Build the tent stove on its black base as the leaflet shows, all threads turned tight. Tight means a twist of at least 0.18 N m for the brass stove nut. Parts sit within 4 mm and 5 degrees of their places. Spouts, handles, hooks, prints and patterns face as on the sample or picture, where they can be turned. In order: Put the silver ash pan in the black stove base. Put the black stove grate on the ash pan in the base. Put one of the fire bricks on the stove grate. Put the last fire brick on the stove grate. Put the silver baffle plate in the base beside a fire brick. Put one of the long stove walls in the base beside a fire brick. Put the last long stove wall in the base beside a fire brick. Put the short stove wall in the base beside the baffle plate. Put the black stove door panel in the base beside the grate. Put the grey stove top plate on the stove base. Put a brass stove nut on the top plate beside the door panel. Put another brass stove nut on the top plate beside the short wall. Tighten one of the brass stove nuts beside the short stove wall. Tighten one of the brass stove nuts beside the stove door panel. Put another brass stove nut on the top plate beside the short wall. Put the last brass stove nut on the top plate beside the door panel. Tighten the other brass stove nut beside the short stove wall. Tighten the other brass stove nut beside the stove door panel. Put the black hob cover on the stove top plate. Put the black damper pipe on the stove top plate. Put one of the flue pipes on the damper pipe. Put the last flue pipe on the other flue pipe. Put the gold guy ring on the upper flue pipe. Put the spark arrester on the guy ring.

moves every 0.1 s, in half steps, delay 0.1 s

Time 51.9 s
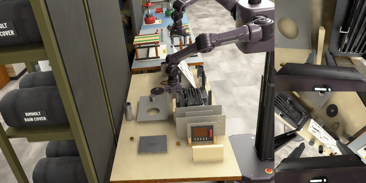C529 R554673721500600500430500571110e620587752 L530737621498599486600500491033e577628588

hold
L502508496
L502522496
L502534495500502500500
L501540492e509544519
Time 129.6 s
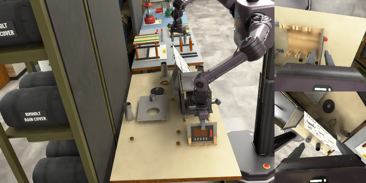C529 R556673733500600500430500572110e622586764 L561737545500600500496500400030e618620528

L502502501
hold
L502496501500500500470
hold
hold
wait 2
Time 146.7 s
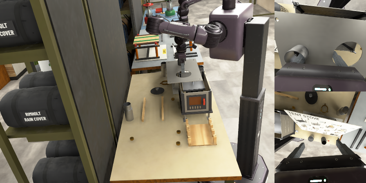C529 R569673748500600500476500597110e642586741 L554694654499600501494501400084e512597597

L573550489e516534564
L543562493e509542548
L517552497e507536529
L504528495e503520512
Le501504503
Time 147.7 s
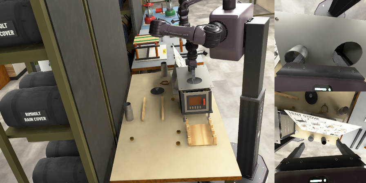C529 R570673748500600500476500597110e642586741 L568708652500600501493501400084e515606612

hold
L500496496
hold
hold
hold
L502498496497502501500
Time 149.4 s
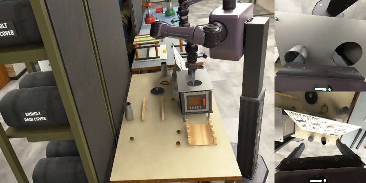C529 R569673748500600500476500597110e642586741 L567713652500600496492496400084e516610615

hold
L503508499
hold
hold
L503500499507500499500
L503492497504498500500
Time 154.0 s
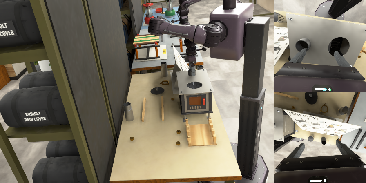C529 R570673748500600500476500597110e642585741 L565699650500600500500500400098e514602607

L408506431500466500460e474504377
L402524426500466500472e482518372
L402534426500466500500e494524375
L405538427500464500500e506528387
L407540428497464501500
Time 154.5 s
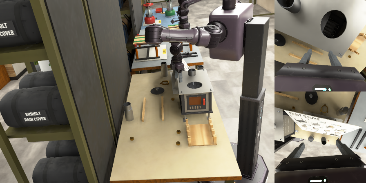C529 R569673747500600500476500597110e642586741 L538703631501600501531501405058e509603573

L404540429499464502500
L404540429499466502500
L405540427500466500500e527534429
L404540429500464500500e525534443
L404540429499464502500e521532457
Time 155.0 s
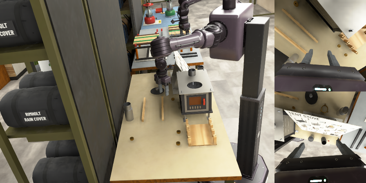C529 R569673747500600500476500597110e642586741 L511715611501600500562500421051e515612546

L404538431499466502500e515526472
L406538430499466502500e506516485
L406538430499464502500
L405542432499464502500
L407544433499466502500
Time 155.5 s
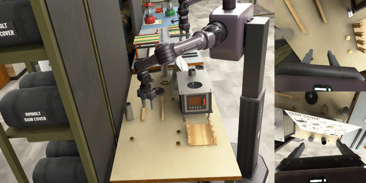C529 R569673747500600500476500597110e642586741 L487725593501600500583499444051e520618538

L410550436499466502500
L414560438501464503500
L424572444501464503500
L437584455499466502500
L456584470499470502500
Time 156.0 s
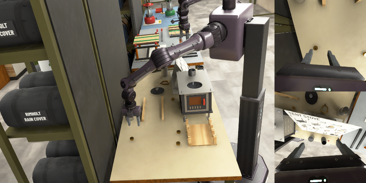C529 R569673747500600500476500597110e642586741 L460745574500600500598500478051e515626548

L480574485499476502500
L495548496499486502500
L502518501
hold
hold
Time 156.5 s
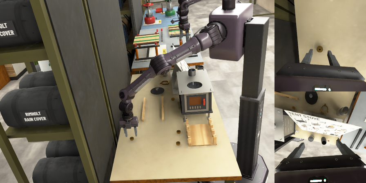C529 R569673747500600500476500597110e642586741 L455759571500600500600500493051e514640561

hold
hold
L504498502
L505496504
L505496504
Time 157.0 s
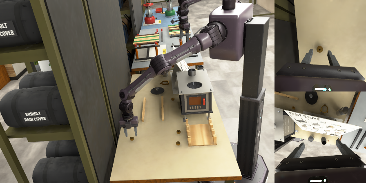C529 R569673747500600500476500597110e642586741 L455759571500600500600500493051e514640561

hold
hold
L501516498
L499534497
L501536498
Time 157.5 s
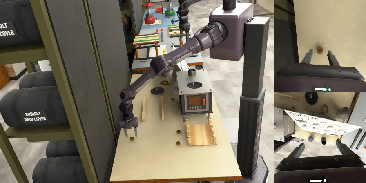C529 R569673747500600500476500597110e642586741 L455761571500600500600500493051e514641562

L502528501
L504514500
hold
hold
L503496499500498500460
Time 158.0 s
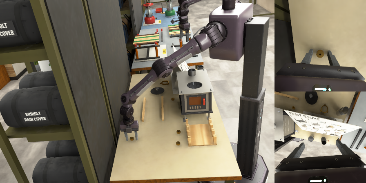C529 R569673747500600500476500597110e642586741 L455767571500600500600500493051e515648568

L503496499500498500460
L504498500500500500460
L504496500500500500460
L504496500500500500469
hold
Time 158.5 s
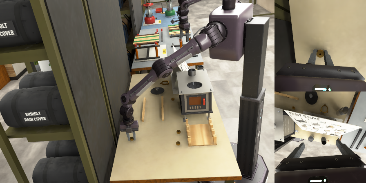C529 R569673747500600500476500597110e642586741 L455767571500600500600500494025e515649569

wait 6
L505496498
hold
hold
L504496500
hold
R503500499500500500460 L504492500
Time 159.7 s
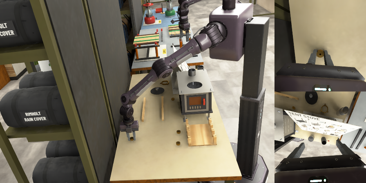C529 R569673747500600500476500597110e642586741 L455767571500600500600500494025e515649568

R503508499500500500460 L504474500
R503514499500500500460 L505452502500498500500e488450468
R504510500 L510426511500490500500
R504502500500500500460 L517406521500482500500
R504500500500500500460 L526396535500476500500
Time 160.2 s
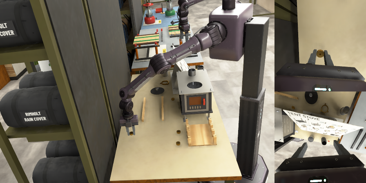C529 R569675747500600500476500597084e641587741 L456754572500600500600500499025e513638560

R504498500500500500473 L531396549501476498500
L534400557501476498500
L537404560500476500500e502460481
L538406563500476500500
R504500502 L538406563501476498500
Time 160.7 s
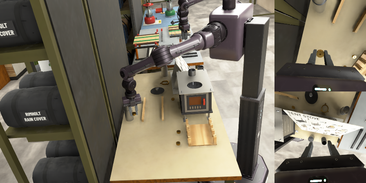C529 R569675747501600500476500597050e641586741 L464727587499600500598501522025e516622546

L539406561501478498500
L539406561499478497500
L538406563499476497500e489458524
L537408565500476500500e488438532
L537406565500476500500e491430535
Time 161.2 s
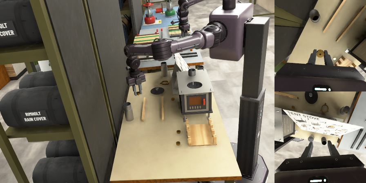C529 R569675747501600500476500597050e641586741 L474701604500600500590500544025e516614545

L539406561501476498500e494432539
L536410557501476498500e497434542
L533416554500478500500e502430545
L529432543500484500500e504442541
L521450531500488500500e505456533
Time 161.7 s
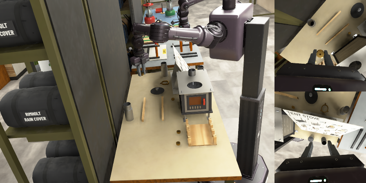C529 R569675747501600500476500597050e641587741 L483676620499600500578500562025e516595554

L511474516
hold
L501498498
hold
hold
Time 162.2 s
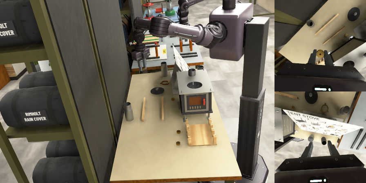C529 R569675747501600500476500597050e641587741 L485672623500600500576500565025e517589557

hold
L503500499
R503498497 L500500500
R503498497
hold
hold
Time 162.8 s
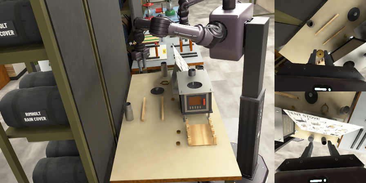C529 R569675747501600500476500597050e641587741 L485672624500600500576500565025e517589557

B500501503
B499504513
L502500496 B498508527
B496512541
B495515552
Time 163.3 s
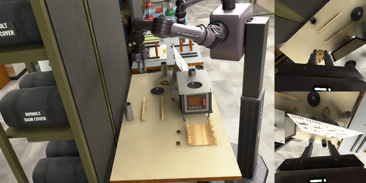C529 R562676742500600499471501596050e636587740 L484672614500600500572501569025e518589551

B494517561
B494519567
B493521570
B493521571
B493519569
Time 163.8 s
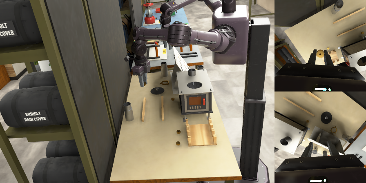C529 R530675710501600500448500585050e604587728 L487672566500600500553500585025e535589516

B494518564
B495516556
B496513546
B497510534
R504502506499500502500 B498506521
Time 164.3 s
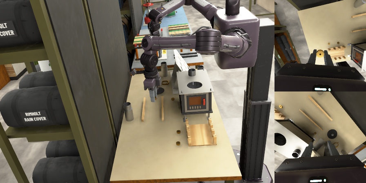C529 R510675676501600501430500572050e576586709 L499672527500600500533500594025e559589487

hold
hold
hold
hold
R502496496
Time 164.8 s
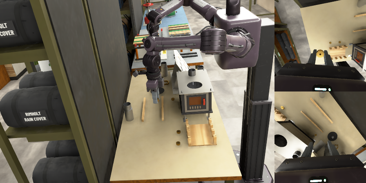C529 R508675674500600500429500570050e573587706 L501672524500600500531500595025e563589484

hold
hold
hold
hold
R503502499500498500500
